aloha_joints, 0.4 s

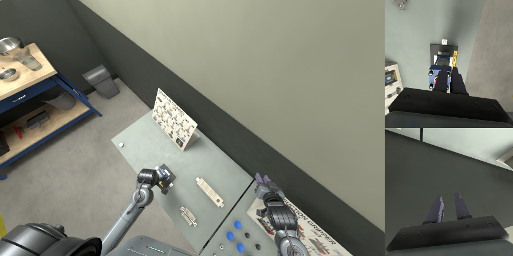R joints -38 12 11 136 -20 -51 26, 363 -300 314, 71 0 -71, 0 100 -1, 30. L joints -35 8 -14 123 26 -87 45, 219 223 169, 0 0 -100, -81 59 0, 13. Torso joints 700. Base. Head 15 64. Camera 220 16 992, 42 11 -90, 26 -97 0
[-0.608, 0.145, -0.241, 2.140, 0.446, -1.514, 0.778, 0.14, -0.671, 0.210, 0.200, 2.377, -0.357, -0.890, 0.460, 0.32, 0.700, 0.000, 0.000, 0.000, 0.262, 1.117]

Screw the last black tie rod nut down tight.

[-0.547, 0.173, -0.314, 2.114, 0.714, -1.539, 1.427, 0.09, -0.671, 0.210, 0.201, 2.378, -0.359, -0.891, 0.463, 0.32, 0.699, 0.000, 0.000, 0.000, 0.264, 1.117]
